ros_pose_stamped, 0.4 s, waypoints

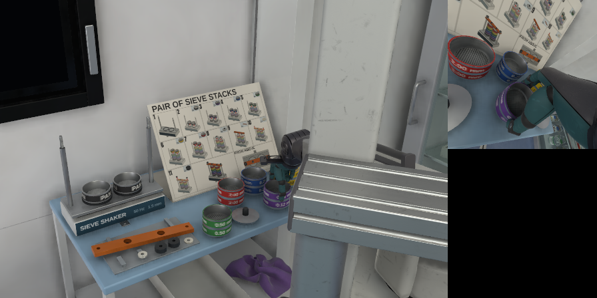R 579 361 53, 0 0 -100, 91 41 0, 80, tips 15 0 122, 24 95 122, 6 95 123, -8 31 78, -18 32 70. Base. Camera -677 154 814, 86 26 -45, 30 -96 2
pose: {position: {x: 0.5788, y: 0.3609, z: 0.0532}, orientation: {x: 0.541, y: 0.841, z: 0.000, w: 0.000}}
gripper: {position: 0.0800}
thumb: {thumb_x: 0.0151, thumb_y: 0.0001, thumb_z: 0.1222}
index: {index_x: 0.0242, index_y: 0.0954, index_z: 0.1216}
middle: {middle_x: 0.0060, middle_y: 0.0949, middle_z: 0.1233}
ring: {ring_x: -0.0083, ring_y: 0.0313, ring_z: 0.0778}
little: {little_x: -0.0183, little_y: 0.0321, little_z: 0.0703}
base: {forward: 0.0000, left: 0.0000, turn_left: 0.000}

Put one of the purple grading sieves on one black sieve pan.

pose: {position: {x: 0.5787, y: 0.3613, z: 0.0590}, orientation: {x: 0.541, y: 0.841, z: 0.003, w: 0.003}}
gripper: {position: 0.0608}
thumb: {thumb_x: 0.0154, thumb_y: 0.0182, thumb_z: 0.1220}
index: {index_x: 0.0233, index_y: 0.0851, index_z: 0.1230}
middle: {middle_x: 0.0060, middle_y: 0.0860, middle_z: 0.1228}
ring: {ring_x: -0.0082, ring_y: 0.0298, ring_z: 0.0721}
little: {little_x: -0.0158, little_y: 0.0308, little_z: 0.0644}
base: {forward: -0.0001, left: 0.0003, turn_left: -0.001}
